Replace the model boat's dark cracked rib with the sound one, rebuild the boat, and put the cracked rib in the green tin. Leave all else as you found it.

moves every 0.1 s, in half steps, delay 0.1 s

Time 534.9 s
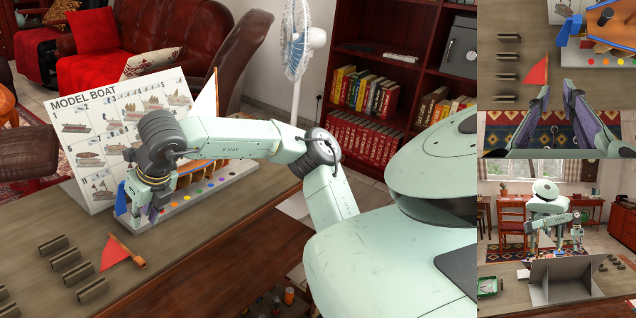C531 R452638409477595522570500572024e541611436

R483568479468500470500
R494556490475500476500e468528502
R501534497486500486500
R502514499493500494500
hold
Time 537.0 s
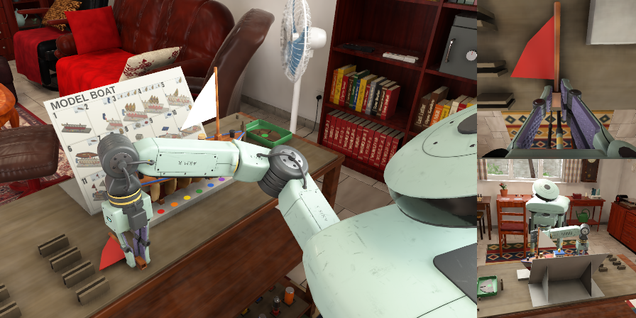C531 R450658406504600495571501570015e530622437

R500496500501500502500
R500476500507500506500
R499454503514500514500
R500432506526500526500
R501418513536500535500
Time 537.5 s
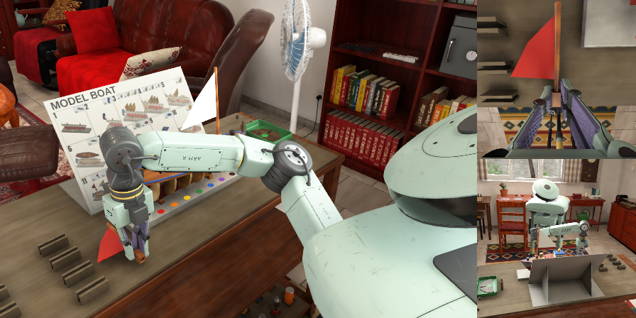C531 R450649406493600506571501570014e534616436

R505416522540500540500e559452496
R507422534543498543500e553484509
R510426541543500543500e557496514
R512428547543500543500e563496511
R513436553542500541500e556516521
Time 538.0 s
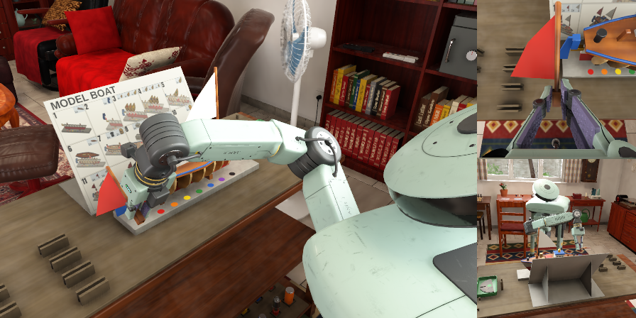C531 R452630414460583539571501571014e546610437

R511448565542500541500e559534528
R507464581541500544500
R507474592543498543500
R509480598543498543500
R508484596541500542500
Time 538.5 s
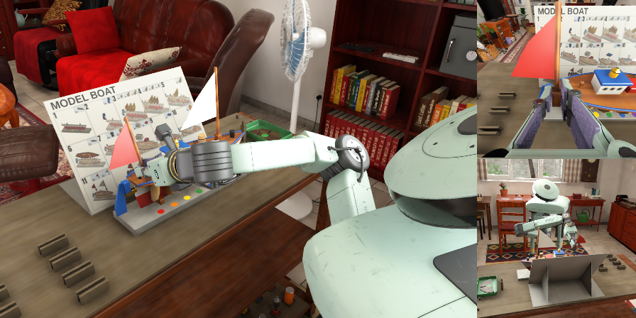C531 R454618437433537565570500572014e569620444

R508488585537500539500e571558515
R508496572532498532500e560556510
R505512545521498520500e537544507
R501528519510500509500e516532507
R500520504
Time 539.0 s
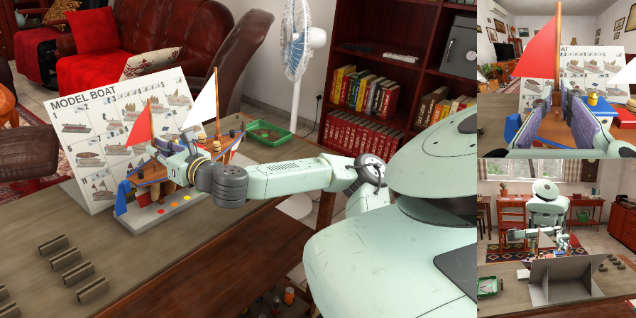C531 R456618452428504569569500572014e581632446

hold
hold
R498502501
hold
hold
hold
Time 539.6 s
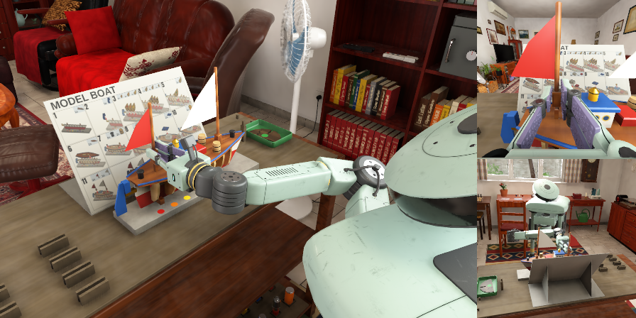C531 R456620452428503569569500572014e581634447

R500502500
R501506502503498501500
R503510501
R503512501
R500510500
R500510500
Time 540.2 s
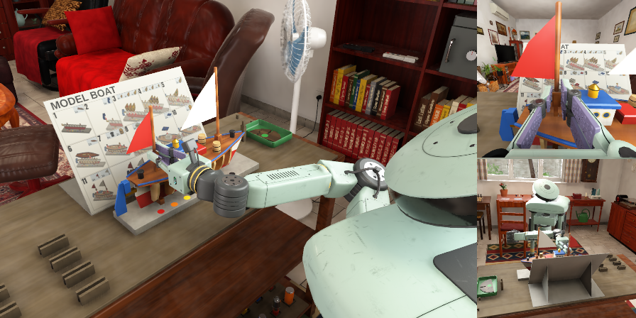C531 R456622452427502569569499573014e582636447

R500510500
R498514501
R498516501499500498500
R500492500
R500486500500500500500
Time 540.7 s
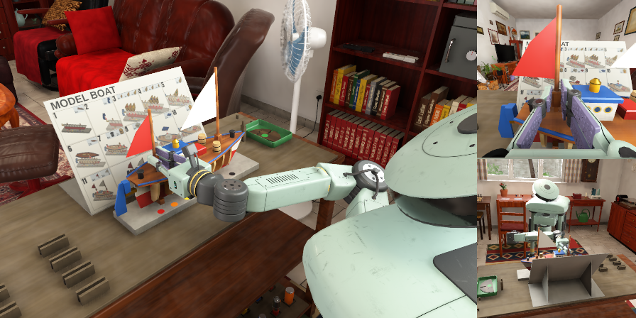C531 R456624452427502569569499573014e582637447

R500492500
hold
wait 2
R500502500
R500506500
R500508500
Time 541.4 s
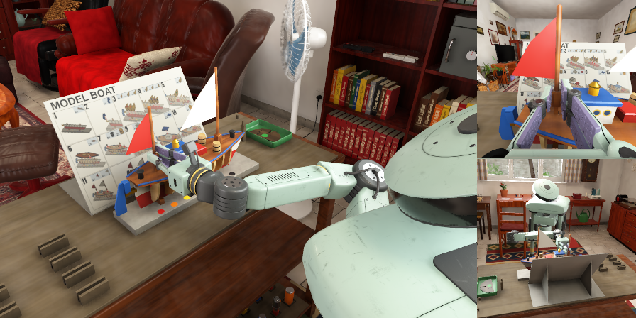C531 R456623452427502569569499573014e582637447

R500508500
R500510500
R500510500
R500510500
R500508500
